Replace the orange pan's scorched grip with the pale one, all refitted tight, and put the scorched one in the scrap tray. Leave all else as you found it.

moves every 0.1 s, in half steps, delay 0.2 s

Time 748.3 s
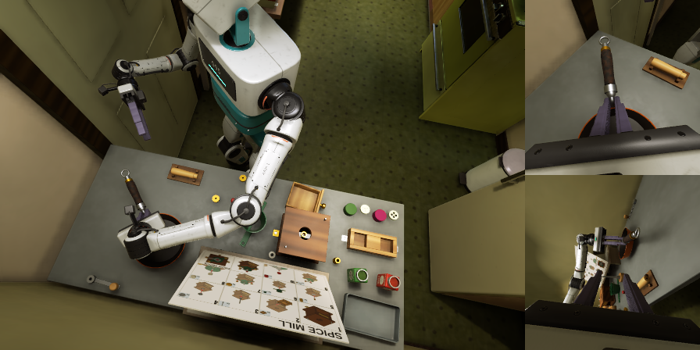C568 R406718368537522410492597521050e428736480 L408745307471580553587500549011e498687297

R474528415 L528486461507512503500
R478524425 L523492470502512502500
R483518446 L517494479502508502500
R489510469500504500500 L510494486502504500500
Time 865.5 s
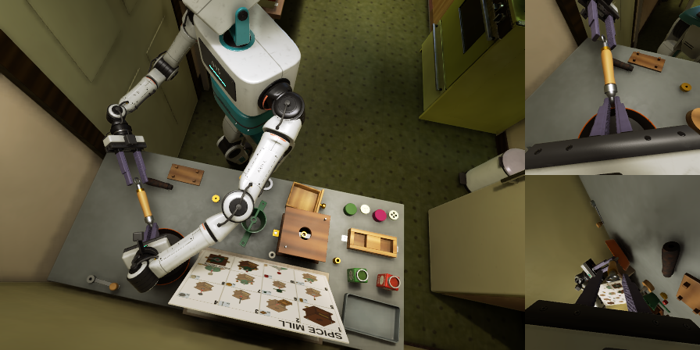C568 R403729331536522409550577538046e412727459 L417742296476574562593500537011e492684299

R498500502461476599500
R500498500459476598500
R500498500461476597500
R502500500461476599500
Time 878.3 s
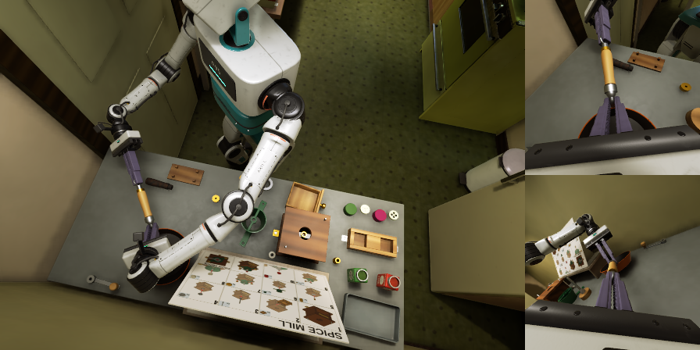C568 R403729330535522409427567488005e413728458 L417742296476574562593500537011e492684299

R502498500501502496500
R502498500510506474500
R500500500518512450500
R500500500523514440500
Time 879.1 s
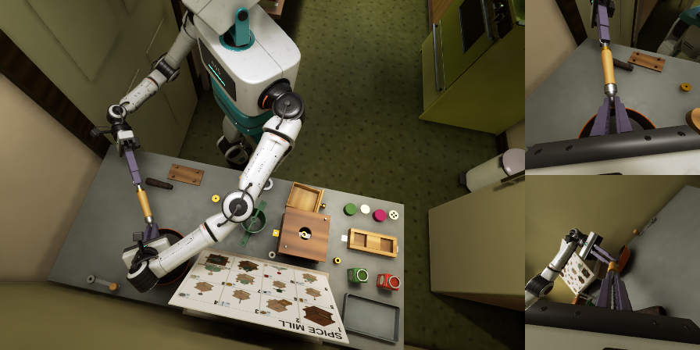C568 R403730330536522409457590505005e412728458 L417742296476574562593500537011e492684299

R500500500
hold
hold
R500498500510506474500e505502495
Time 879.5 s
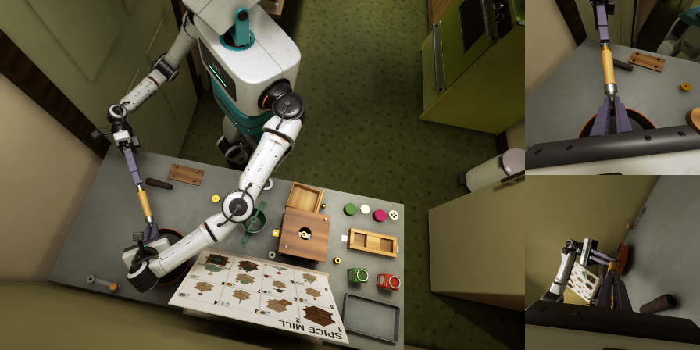C568 R403730330535522409479597515005e412728458 L417742296476574562593500537011e492684299

R500498500520512448500
R500500502523514440500
R502500502523514442500
R502498500520512450500
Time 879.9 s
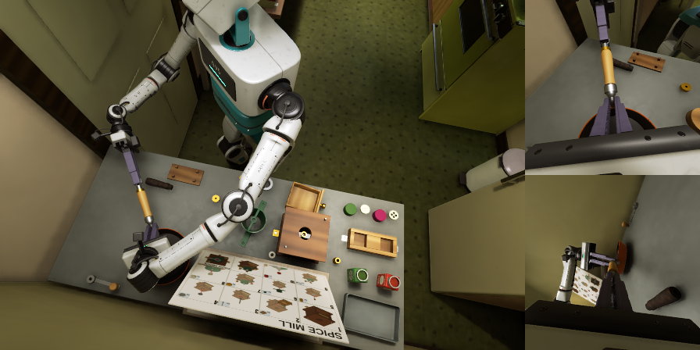C568 R403729330536522409499597523005e413728458 L417742296476574562593500537011e492684299

R502498500514508461500
R500500500507504479500
hold
R502498500500500500500
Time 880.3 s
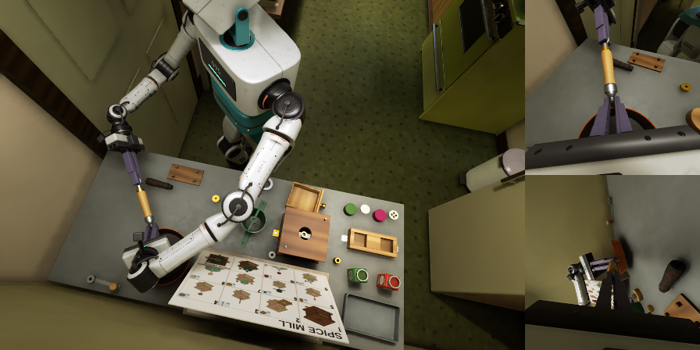C568 R403729330535522409537586535005e412727458 L417742296476574562593500537011e492684299

hold
hold
R500500500510506474500
R500500500520512448500
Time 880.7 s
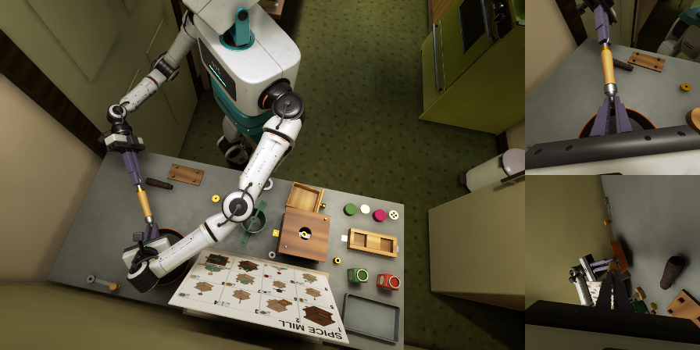C568 R403729330535522409540585536005e412727458 L417742296476574562593500537011e492684299

R500500502523514440500
R502498502523514440500
R502498500520512448500e502502500
R500498500514508461500
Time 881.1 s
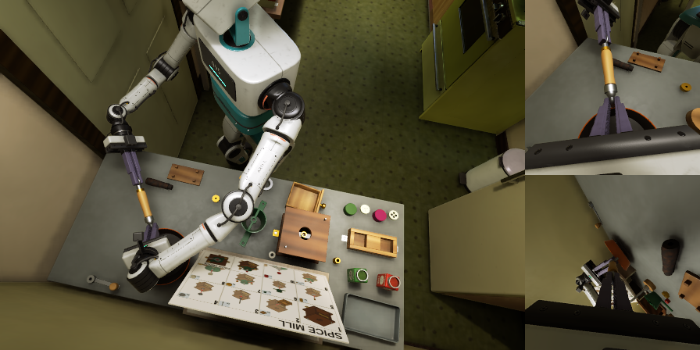C568 R403730330535522409565564541005e412727459 L417742296476574562593500537011e492684299

R500500500507504479500
hold
hold
hold
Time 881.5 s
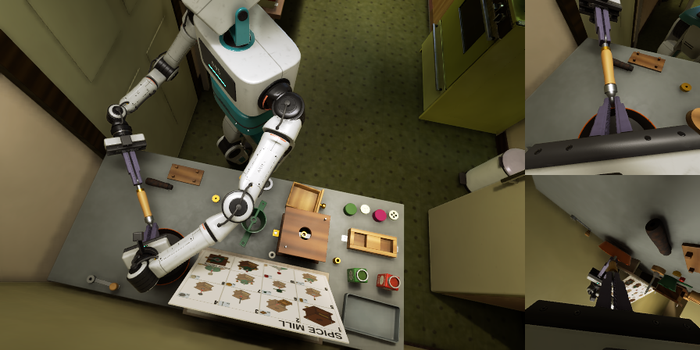C568 R403730330536522409583537541005e412727458 L417742296476574562593500537011e492684299

hold
R502498502510506474500
R502498502520512448500
R500498500523514440500
R500498500523514440500
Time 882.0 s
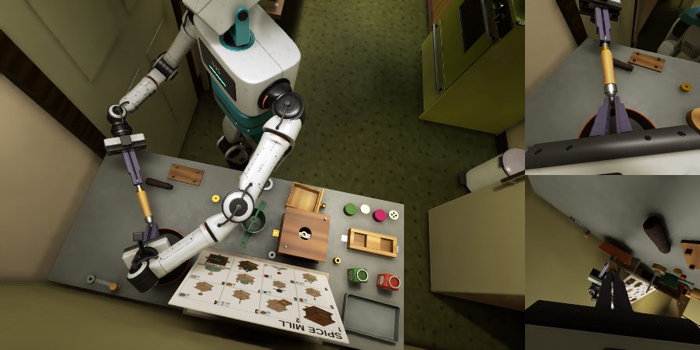C568 R403730330535522409587529541005e411727459 L417742296476574562593500537011e492684299

R500498500520512448500
R500498502514508461500
R500500502507504481500
R502500502501502494500
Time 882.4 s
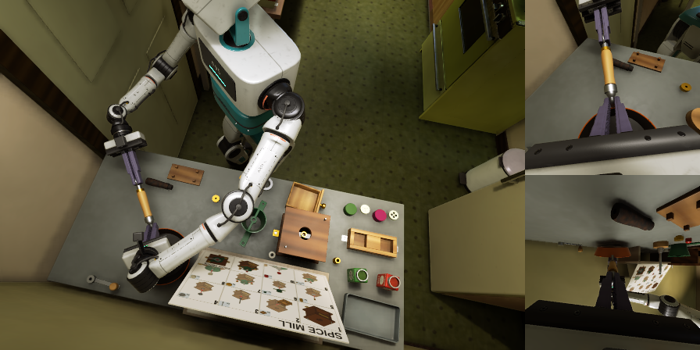C568 R403729330535522409593483532005e410726459 L417742296476574562593500537011e492684299

hold
R500498500
R500498500500500500540
R500498500500500500540
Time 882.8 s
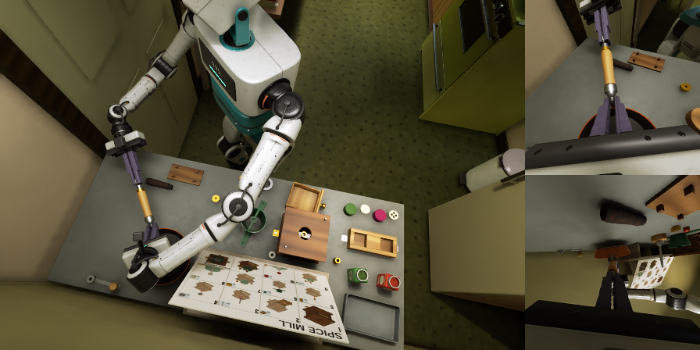C568 R403730330535522409592473529005e410726460 L417742296476574562593500537011e492684299

R500500500498500500540
R500500500498500500532
hold
hold
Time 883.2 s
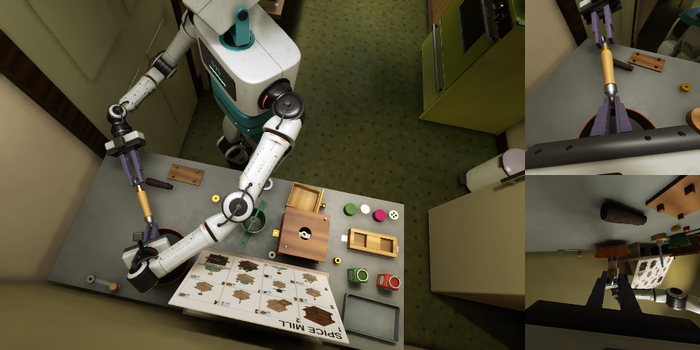C568 R403729330535522409592473529035e410726459 L417742296476574562593500537011e492684299

R502498502499498506500
R502500502486490537500e507504495
R500500500471482572500
R500500500465480587500
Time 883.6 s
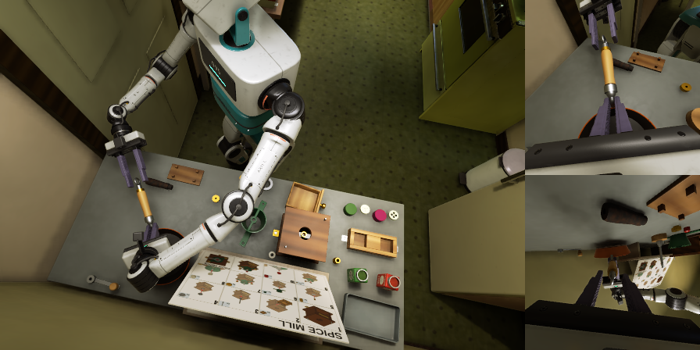C568 R403729330535521409592474530046e410726459 L417742296476574562593500537011e492684299

R500500500466480589500
R500500502464480591500
R500498502464478591500
R500498500466478589500
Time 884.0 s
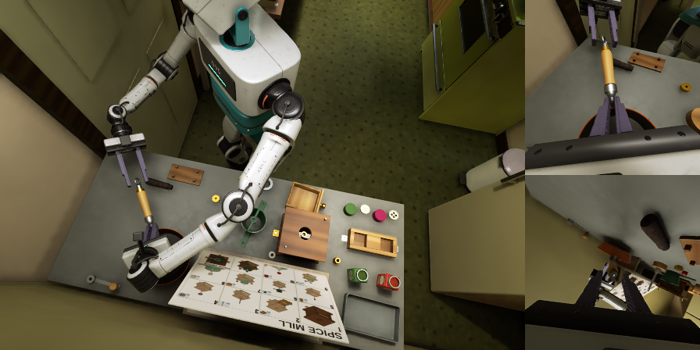C568 R403730330536522409583538541046e412727458 L417742296476574562593500537011e492684299

R500498500466480589500
R500500500464480589500e510508496
R500500502464478589500
R500500500466478589500
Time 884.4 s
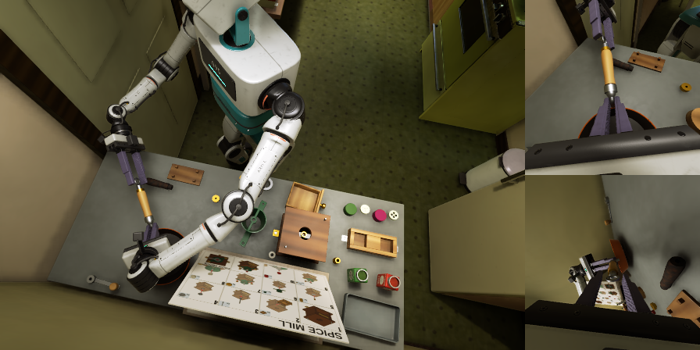C568 R403729330535522409531589533046e412727458 L417742296476574562593500537011e492684299

R500500500464480591500
R502500500464478591500
R502498500466478589500
R500498500466478589500
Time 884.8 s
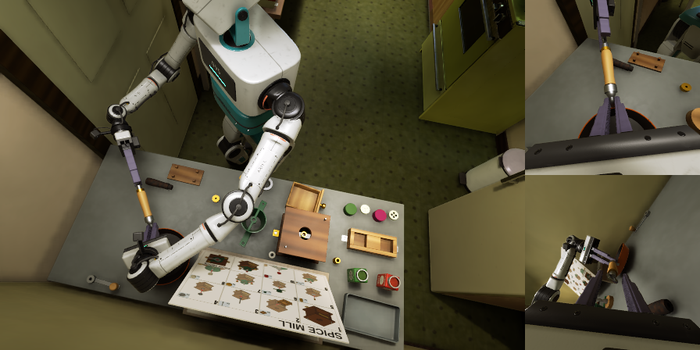C568 R403730330535522409462592507046e413728458 L417742296476574562593500537011e492684299

R500500502465480587500
R500500502472484567500e508506497
R500500500483490543500
R500500500491494522500
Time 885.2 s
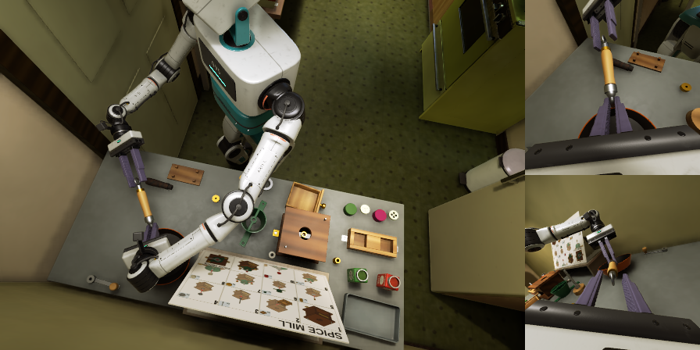C568 R403729330535522409415547478046e413728458 L417742296476574562593500537011e492684299

hold
R500498502500500500500
R502498500500502498460
R500500500500500500460
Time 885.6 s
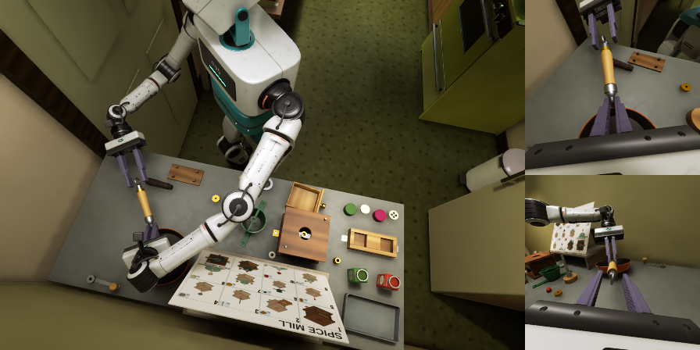C568 R403730330536522409408526470046e414729457 L417742296476574562593500537011e492684299

R500500500500500500460
R500500502500500500463
R502500502
hold
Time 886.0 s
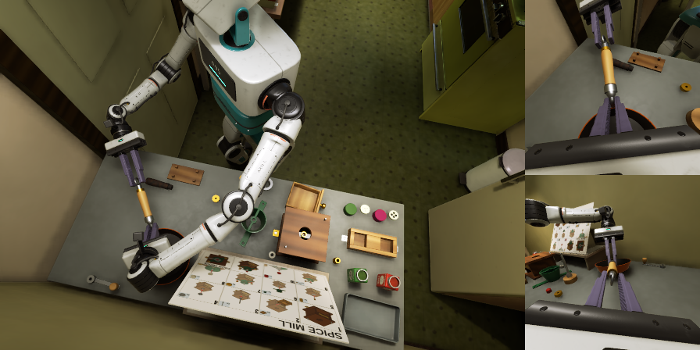C568 R403729330536521409408526470026e414729457 L417742296476574562593500537011e492684299

hold
hold
R500500502503500495500
R500500502510506474500
R500500502520512450500
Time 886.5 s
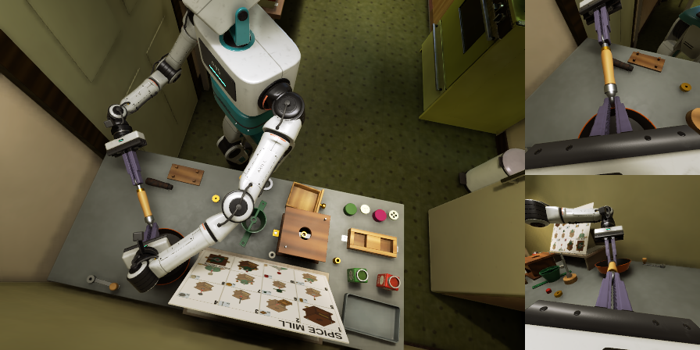C568 R403729330535521409408527471005e414729457 L417742296476574562593500537011e492684299

R500500502525514439500
R500500500525514441500
R500500502520510450500
R500500502516508461500
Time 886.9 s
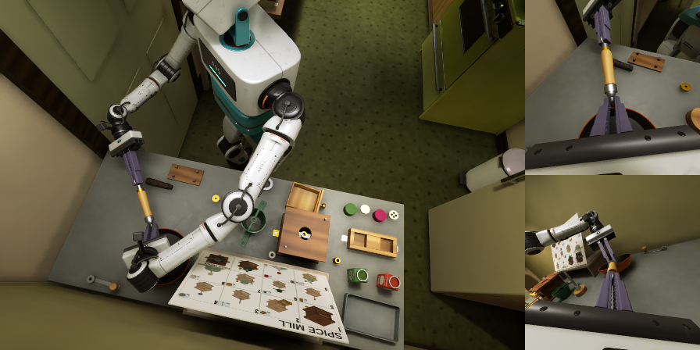C568 R403729330535521409423562485005e414729458 L417742296476574562593499537011e492684299

R502500502509504478500
hold
hold
R500498500513506468500
